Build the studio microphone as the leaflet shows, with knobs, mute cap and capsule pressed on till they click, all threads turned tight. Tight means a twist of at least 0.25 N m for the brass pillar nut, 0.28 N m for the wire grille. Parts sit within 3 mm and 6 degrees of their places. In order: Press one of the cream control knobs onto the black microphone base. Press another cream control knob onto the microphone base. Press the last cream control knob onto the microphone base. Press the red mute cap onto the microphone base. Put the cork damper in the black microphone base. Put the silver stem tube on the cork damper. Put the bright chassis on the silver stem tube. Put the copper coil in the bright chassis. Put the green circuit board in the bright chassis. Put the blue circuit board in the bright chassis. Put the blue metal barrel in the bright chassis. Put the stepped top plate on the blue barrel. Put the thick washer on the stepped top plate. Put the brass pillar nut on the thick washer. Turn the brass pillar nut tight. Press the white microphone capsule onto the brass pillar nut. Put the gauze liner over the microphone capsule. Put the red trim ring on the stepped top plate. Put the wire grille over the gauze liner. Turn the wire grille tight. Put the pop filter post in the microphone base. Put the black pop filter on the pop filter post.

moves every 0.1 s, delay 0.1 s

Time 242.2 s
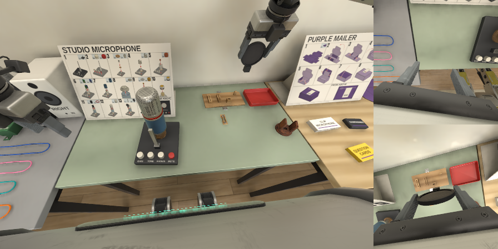C554 R558557371498596526600500509083e601509298 L406573299500600500599500484076e368522237 E494555

R470484450499502499500
R466495448
R465500447499501501500
R465501447499501501500
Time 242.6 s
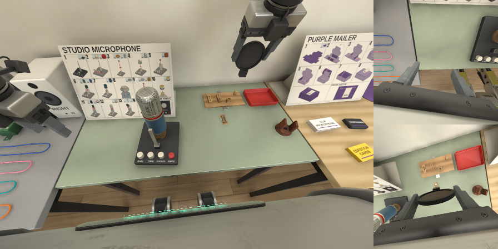C554 R545549350499596527600499507083e604504293 L406573299500600500599500484076e368522237 E494555

R462500449
R459501452499502500500e480482510
R453501459e468477516
R447501466499501500500e456477521
